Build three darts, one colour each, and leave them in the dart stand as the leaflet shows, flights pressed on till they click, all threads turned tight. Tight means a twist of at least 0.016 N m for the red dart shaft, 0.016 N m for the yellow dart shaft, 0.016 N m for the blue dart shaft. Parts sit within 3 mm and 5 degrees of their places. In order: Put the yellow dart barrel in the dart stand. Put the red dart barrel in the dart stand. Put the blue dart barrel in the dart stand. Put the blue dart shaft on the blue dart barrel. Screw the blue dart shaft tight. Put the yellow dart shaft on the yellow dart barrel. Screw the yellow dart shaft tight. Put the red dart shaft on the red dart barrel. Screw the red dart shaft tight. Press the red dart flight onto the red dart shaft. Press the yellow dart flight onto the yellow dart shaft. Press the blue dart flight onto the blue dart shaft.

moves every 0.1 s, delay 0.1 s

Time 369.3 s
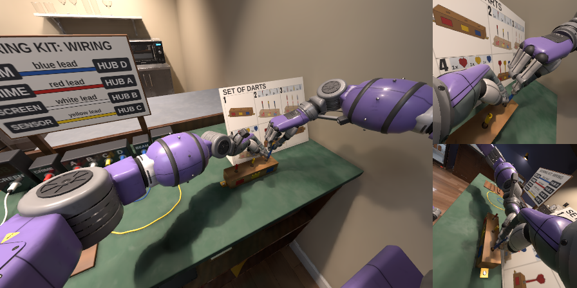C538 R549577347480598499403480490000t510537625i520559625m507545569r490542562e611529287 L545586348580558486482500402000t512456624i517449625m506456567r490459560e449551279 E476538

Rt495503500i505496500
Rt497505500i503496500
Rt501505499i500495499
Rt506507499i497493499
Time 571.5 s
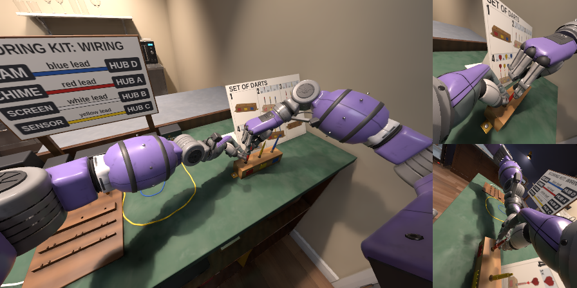C538 R529578345481598501403481483000t506540625i525554625m507544570r490541562e604548294 L525586346581558491490500401000t511458624i517451625m506456567r490459560e430546275 E476538

Rt510506499i496494498
hold
Ri497496498
hold
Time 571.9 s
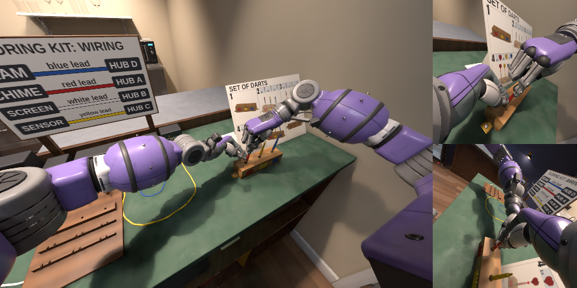C538 R529578345481598501403481483000t510542625i521552625m507544570r490541562e604548294 L525586346581558491490500401000t511458624i517451625m506456567r490459560e430546275 E476538

Rt508507498i498494497
Rt508508497i498493497
Rt508509497
hold
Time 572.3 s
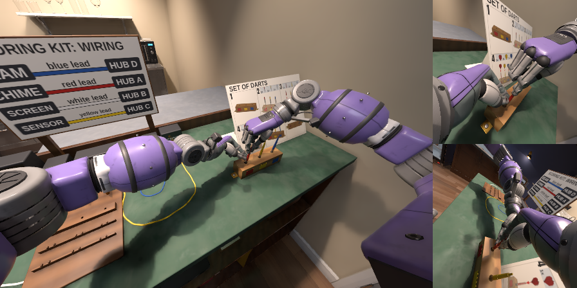C538 R529578345481598501403481483000t511540625i518554625m507544570r490541562e604548294 L525586346581558491490500401000t511458624i517451625m506456567r490459560e430546275 E476538

Rt507510497
Rt504500500i499501500
Rt504497500i499503500
Rt504496500i499505500
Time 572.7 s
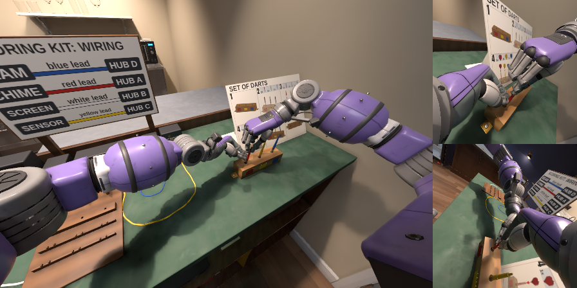C538 R529578345481598501403481483000t513538625i516556626m507544570r490541562e604548294 L525586346581558491490500401000t511458624i517451625m506456567r490459560e430546275 E476538

Rt501497499
Rt495499500i503502500
Rt491502500i507498500
Rt490505500i509496500
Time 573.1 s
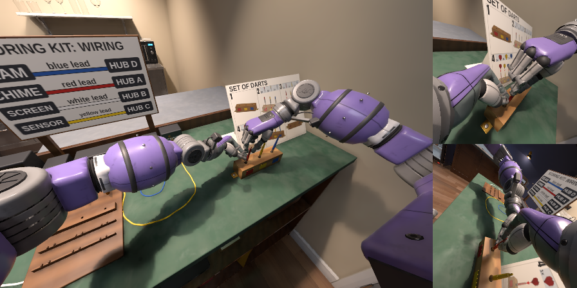C538 R529578345481598501403481483002t513535625i518559626m507544570r490541562e604548294 L525586346581558491490500401000t511458624i517451625m506456567r490459560e430546275 E476538

Rt495506499i506495499
Rt501507499i501494499
Rt506508499i496491498
Rt508509499i495491498
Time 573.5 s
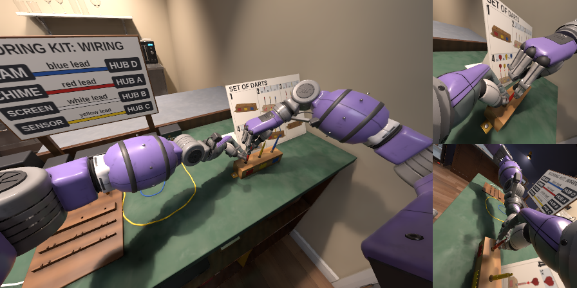C538 R529578345481598501403481483000t507541625i524553625m507544570r490541562e604548294 L525586346581558491490500401000t511458624i517451625m506456567r490459560e430546275 E476538

Rt509505500i497495499
Ri498496498
Rt508505499
Rt508506498i498494497
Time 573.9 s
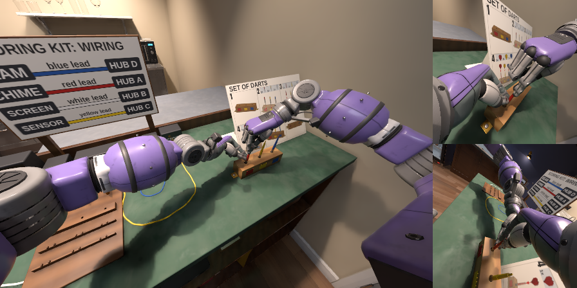C538 R529577345481598501403481483000t509541625i521552625m507544570r490541562e604548294 L525586346581558491490500401000t511458624i517451625m506456567r490459560e430546275 E476538

Rt509507497
Ri498493497
Rt509508497
hold
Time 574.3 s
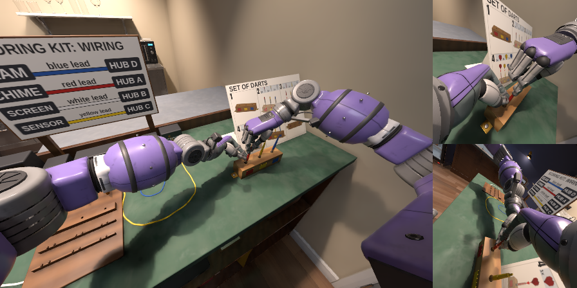C538 R529578344481598501403481483000t509540624i518553625m507544570r490541562e604548294 L525586346581558491490500401000t511458624i517451625m506456567r490459560e430546275 E476538

hold
Rt507497501i499503500
Rt506494501i498506500
Rt506494501
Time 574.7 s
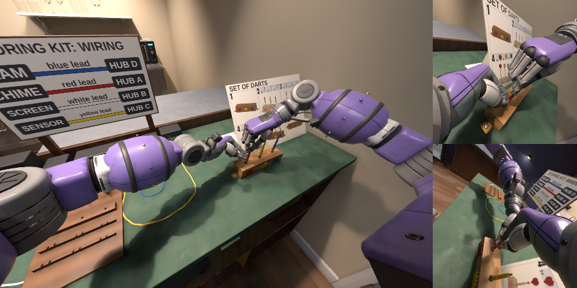C538 R529578345481598501403481483000t511539625i517555625m507544570r490541562e604548294 L525586346581558491490500401000t511458624i517451625m506456567r490459560e430546275 E476538

Rt499497500i501503500
Rt493500500i506500500
Rt490504500i508497500
Rt492505500i507496500
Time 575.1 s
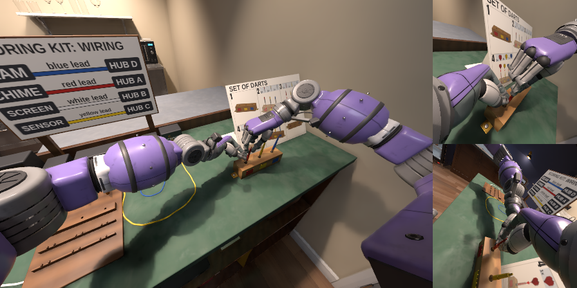C538 R529578345481598501403481483001t510535625i520559625m507544570r490541562e604548294 L525586346581558491490500401000t511458624i517451625m506456567r490459560e430546275 E476538

Rt498507500i502494500
Rt505509499i498492499
Rt509510498i496490497
Rt510506499i497494498
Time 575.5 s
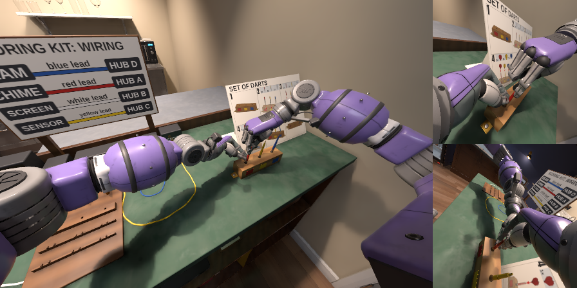C538 R529578345481598501403481483000t508542625i523552625m507544570r490541562e604548294 L525586346581558491490500401000t511458624i517451625m506456567r490459560e430546275 E476538

Ri498496498
Rt508505499i498496498
Rt508506498i498495498
Ri498494498
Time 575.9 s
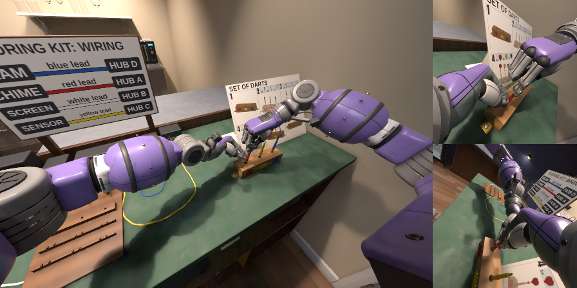C538 R529578345481598501403481483000t509542625i521552625m507544570r490541562e604548294 L525586346581558491490500401000t511458624i517451625m506456567r490459560e430546275 E476538

Rt509507497i498494497
Ri498493497
Rt510509497
hold
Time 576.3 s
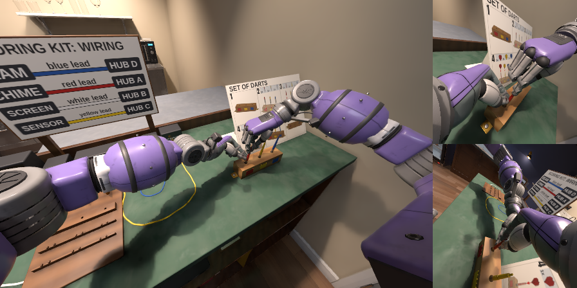C538 R529578344481598501403481483000t509540624i518553625m507544570r490541562e604548294 L525586346581558491490500401000t511458624i517451625m506456567r490459560e430546275 E476538

Rt507508498
Rt506503499i500498498
Rt506496500i499504500
Rt507494501i499506501
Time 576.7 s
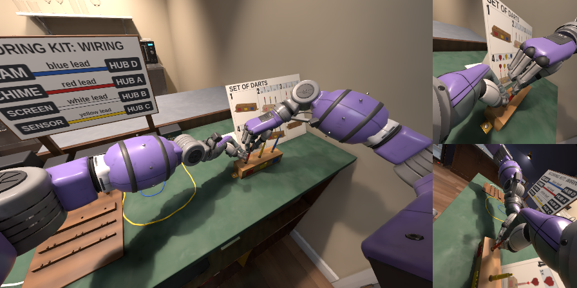C538 R529578345481598501403481483000t510540624i517554625m507544570r490541562e604548294 L525586346581558491490500401000t511458624i517451625m506456567r490459560e430546275 E476538

Rt505495501i499505501
Rt501498500
Rt499499500i501501500
Rt498500500
Rt501500500i499500500
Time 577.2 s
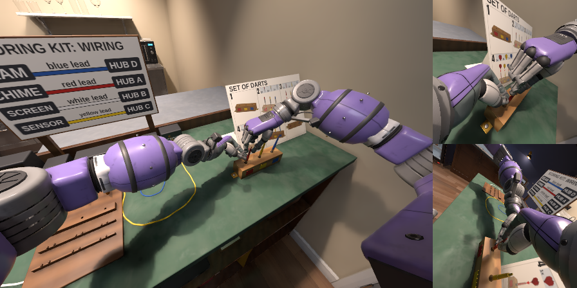C538 R529578345481598501403481483002t515534625i517559626m507544570r490541562e604548294 L525586346581558491490500401000t511458624i517451625m506456567r490459560e430546275 E476538

Rt500500499i499500500m500500502r500499503
Rm499499503r500499504
Rt499499500i500501500
R501501499505497501500t500497500i500503500m500500502r500500502
R501501498511494503500
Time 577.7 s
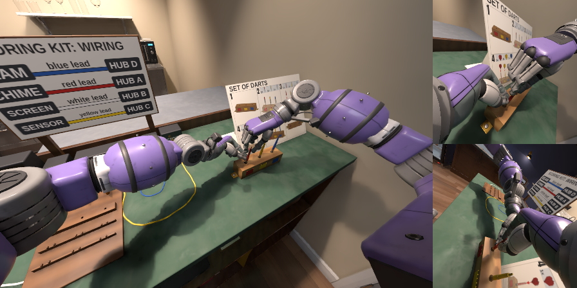C538 R529578345481598501403481483002t515534624i516560626m506543573r490540565e604548294 L525586346581558491490500401000t511458624i517451625m506456567r490459560e430546275 E476538

R501501497514492505500t500498500
R501501498515492505500
R501502498515492505500
R501502498514492505500
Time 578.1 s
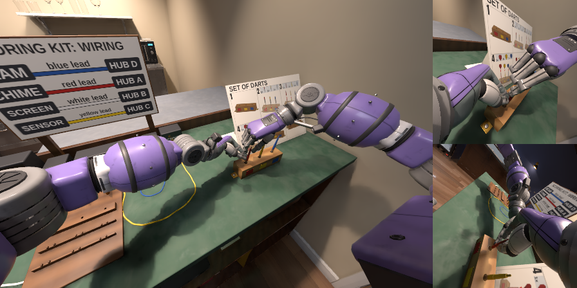C538 R529578344475595517407481469006t515531624i516562626m507543574r490540566e607546290 L525586346581558491490500401000t511458624i517451625m506456567r490459560e430546275 E476538

R502501497514492505500
R502501498515492505500
R502501498515492505500
R502502498514492504500
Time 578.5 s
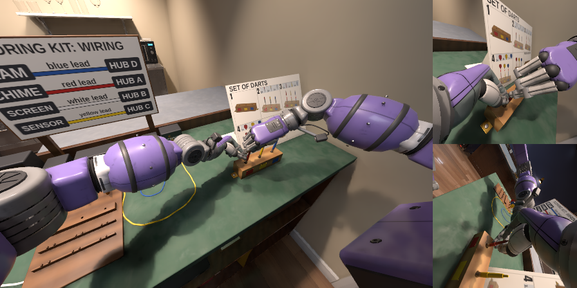C538 R529578344465588534413483454006t515531624i516562626m507543574r490540566e611541285 L525586346581558491490500401000t511458624i517451625m506456567r490459560e430546275 E476538

R503502498514492504500
R503502498515492505500
R502501498515491505500
R502502498514491505500
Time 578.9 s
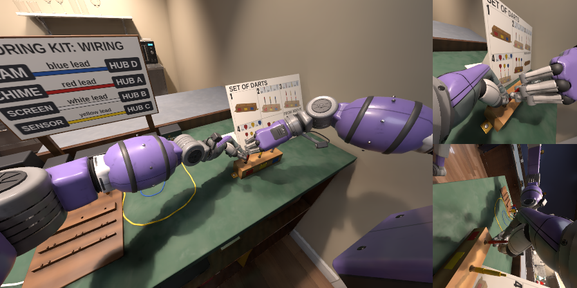C538 R529578344455576546420489442006t515531624i516562626m507543574r490540566e614533282 L525586346581558491490500401000t511458624i517451625m506456567r490459560e430546275 E476538

R502501499510494503500
hold
hold
Rt500502500i500498500
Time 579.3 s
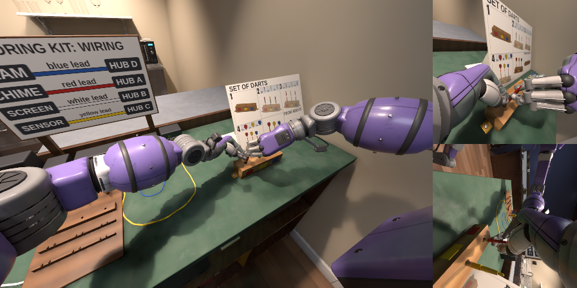C538 R529579343448567553425494434006t515531624i516562626m507543574r490540566e615528281 L525586346581558491490500401000t511458624i517451625m506456567r490459560e430546275 E476538

Rt500505500i500495500
Ri500494500
Rt500504500i501494500
Rt500504500i501494500
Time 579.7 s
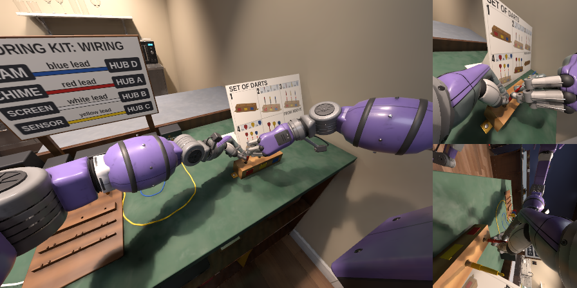C538 R529578343448567553425494434000t515535624i516557626m507543574r490540566e615528281 L525586346581558491490500401000t511458624i517451625m506456567r490459560e430546275 E476538

R501501500500500501500t500499500i501494500
Rt500503499i500496498r500500499
Rt501508497i501493496m500500497r500500497
Rt501510497i501494497
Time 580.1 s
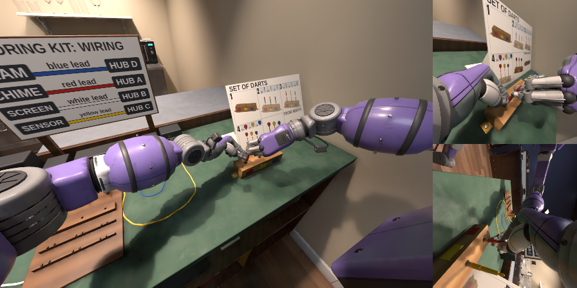C538 R529579343447567553425494434000t515535625i516553626m507543574r490540566e615528281 L525586346581558491490500401000t511458624i517451625m506456567r490459560e430546275 E476538

Rt501512497i502491496m500500497r500500497
Rm500500497r500500497
Rt501511497i502488496m500500497r500500497
Rt502519493i503480492m500500497r500500497
